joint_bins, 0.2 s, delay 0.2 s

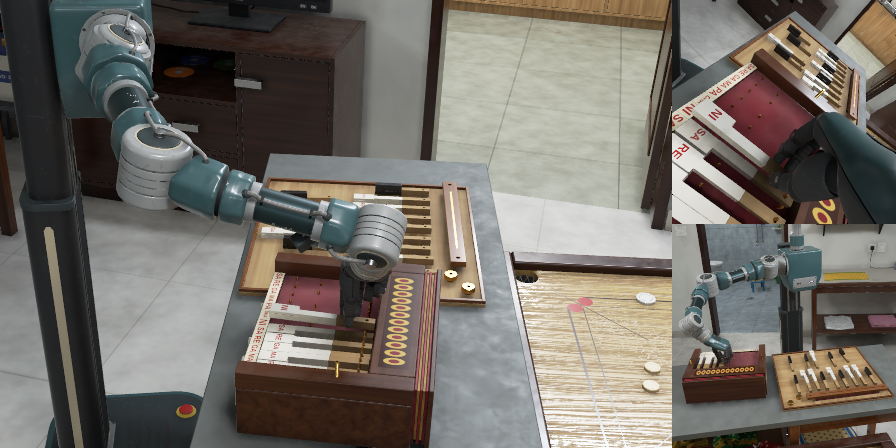R joints 62 79 -73 64 124 -89 -101, 418 -501 130, -9 -2 -100, 12 99 -3, 7, tips 15 38 126, 21 61 126, 3 59 125, -10 41 66, -21 39 60. Torso joints 729. Base. Camera 229 -1686 960, 12 86 -49, 99 -12 2

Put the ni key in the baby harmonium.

127 130 128 131 129 131 129 0 128 128 128 128 128 128 128 128 128 128 128 128 128 128 128 128 128 128 128
